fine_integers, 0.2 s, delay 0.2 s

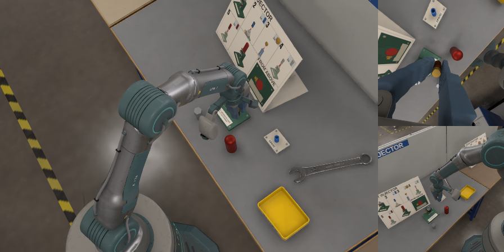R 498 288 184, 0 1 -100, -87 -49 -1, 16. Base. Camera 347 -415 1680, -1 43 -90, 94 -31 -16
49794,28840,18400,-27018,15868,45,1582,0,0,0

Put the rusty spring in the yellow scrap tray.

50291,18052,15771,-27074,15910,-23,1153,5,3,0
